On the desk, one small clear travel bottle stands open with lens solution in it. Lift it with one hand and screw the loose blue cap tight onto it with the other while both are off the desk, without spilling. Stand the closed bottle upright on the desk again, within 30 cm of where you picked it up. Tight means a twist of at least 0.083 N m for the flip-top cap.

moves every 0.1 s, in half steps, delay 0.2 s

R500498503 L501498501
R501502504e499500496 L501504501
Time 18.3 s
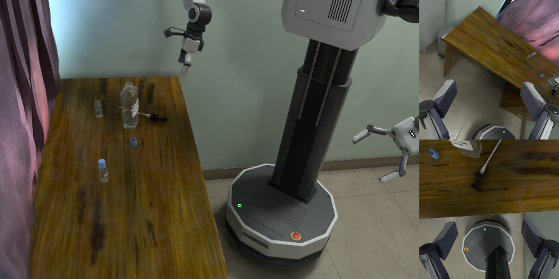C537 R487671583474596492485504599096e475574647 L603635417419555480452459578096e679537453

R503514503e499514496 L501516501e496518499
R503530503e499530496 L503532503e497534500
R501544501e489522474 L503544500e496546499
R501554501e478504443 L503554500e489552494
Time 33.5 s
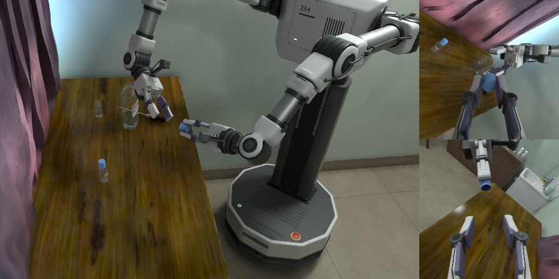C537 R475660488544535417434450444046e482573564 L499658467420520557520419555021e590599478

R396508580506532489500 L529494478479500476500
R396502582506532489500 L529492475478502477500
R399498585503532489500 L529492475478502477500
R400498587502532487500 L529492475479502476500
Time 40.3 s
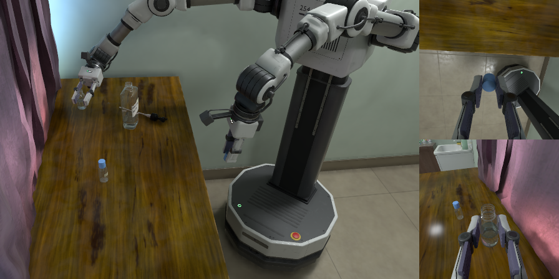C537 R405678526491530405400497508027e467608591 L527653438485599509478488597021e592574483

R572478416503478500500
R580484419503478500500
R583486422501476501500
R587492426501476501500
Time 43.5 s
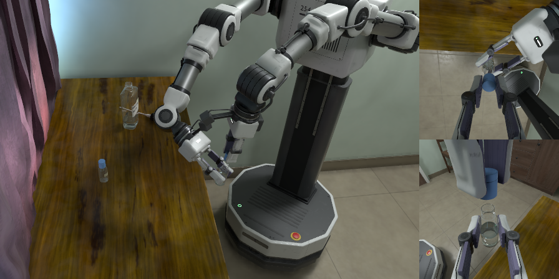C537 R524673439574542448443499418027e515603524 L527653438485599509478488597021e591573483

hold
hold
hold
L503500503
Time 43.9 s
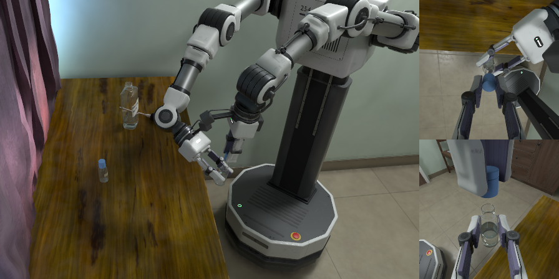C537 R524673439574542448443499418027e515603524 L527653438485599509478488597021e591573483

L503504503
L504508504
L504510504500500503500
L501510504
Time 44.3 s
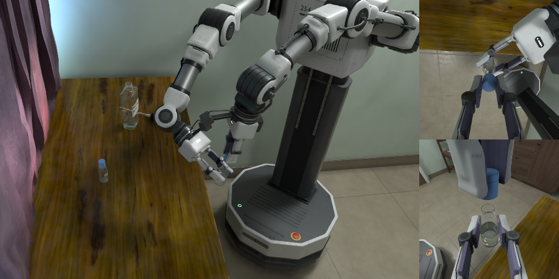C537 R524673439574542448443499418027e515603524 L527653438485599509478488597021e591574483

L503508503
L503508503
L503508503
L501510504
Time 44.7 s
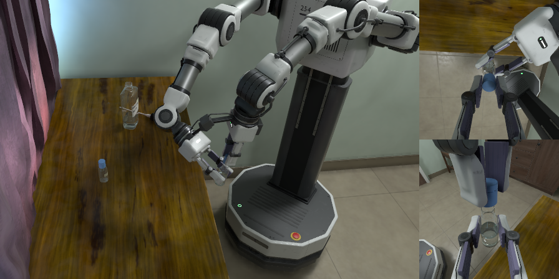C537 R524673439574542448443499418027e515603524 L527656438484598509478487597021e591575483

L501508504
L501508504
L503510503
L503510503
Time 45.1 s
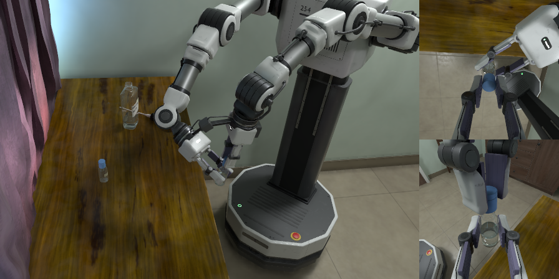C537 R524673439574542448443499418027e515603524 L526658438484598509478488597021e591576483

L503510503
L501506504
hold
hold
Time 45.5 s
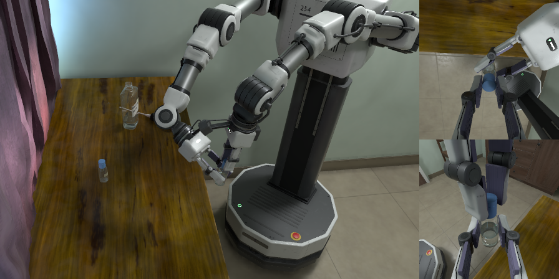C537 R524674439574543448443499418027e515603524 L526660438484598509478488597022e591577483

R503496503499498499504 L503500503493544504500
L503500503487586507500
L503500503484606510500
L504500501484610510500
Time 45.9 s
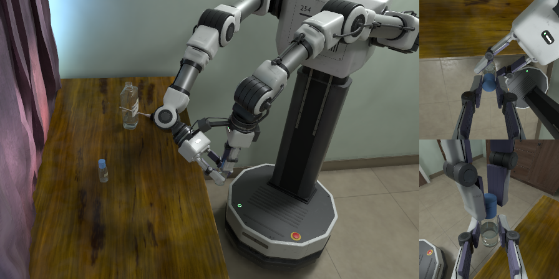C537 R524673439575542449444499417027e515604524 L526660438485598508496491600021e590577483

R504496504 L504500501484610510500
L503500503484608510500
L503500503483608511500
L503500503483608511500
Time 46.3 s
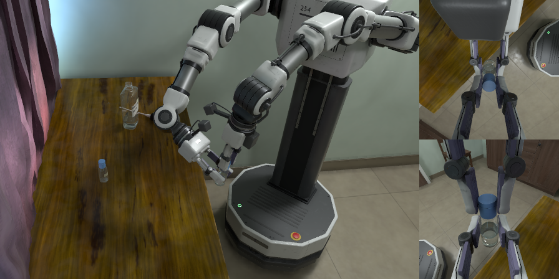C537 R524673439575542449444499417027e515604524 L526661438485598509567504574021e590578482

L503500503482608510500
L503500503482610510500
L503500503483608511500
L503502503483610511500
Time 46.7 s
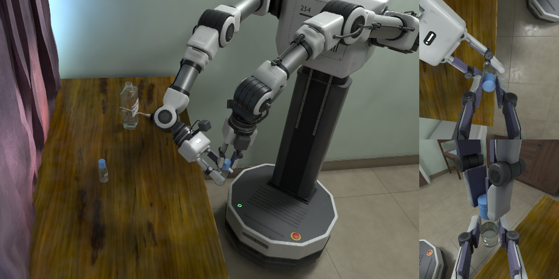C537 R524673439575542449444499417027e515604524 L526661438485598509599515506021e590578483

L501500501482608510500
L503500503482608510500
L503500503483610511500
L503500503483608511500
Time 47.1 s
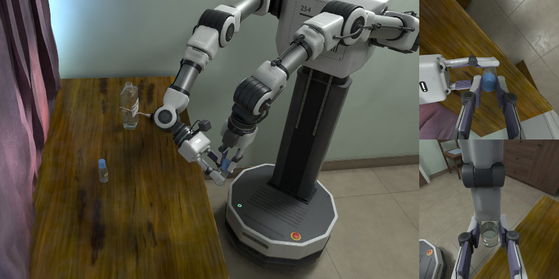C537 R524673439575542449444499417027e515604524 L526661438485598509573517434022e590578482

L503500503483608511500
R503496503500500500500 L503500503483608511500
L503500503483608511500
L503500503483608511500
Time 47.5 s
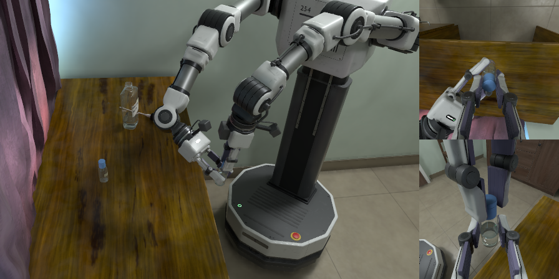C537 R524673439575542449444499417027e515604524 L526661438485598509505510401022e590578482

L503500503483608511500
L503500503481610513500
L504500504481608513500
L504500504483610511500
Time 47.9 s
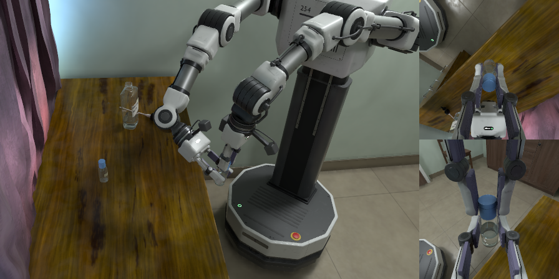C537 R524673439575542449444499417027e515604524 L526661438485598509434497425021e590579482

L503500503483608511500
L503502503483608511500
L503502503483608511500
L504500504484602510511
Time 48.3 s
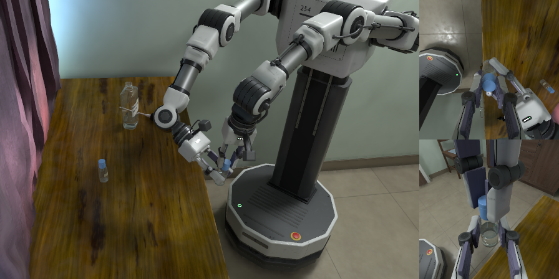C537 R524673439575542449444499417027e515604524 L526661438485598509401486493021e590578483

L504500504490566507500
hold
hold
L503498500503492500500
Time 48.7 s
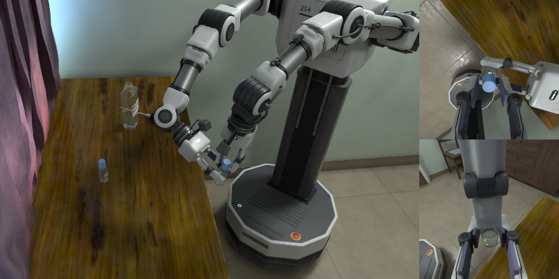C537 R524673439575542449444499417027e515604524 L526661439485598509415483549033e590578483

L503498500507456496500
L503498503513416493500
L503496503516394490500
L503496503517388489500
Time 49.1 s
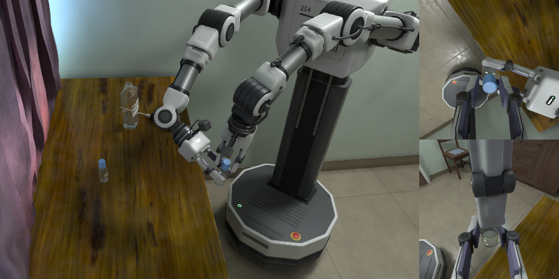C537 R524673439575542449444499417027e515604524 L526661438485598509407483532033e590579482

L503498503517390489500
L503500503517388492500
L503498503517388492500
L503498503517388489500
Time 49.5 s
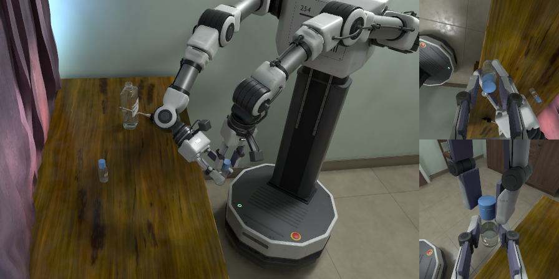C537 R524673439575542449444499417027e515604524 L526661438485598509411491455033e590579482

L504498501517388489500
L504498501517390489500
L504498501517388492500
L503498503517388492500
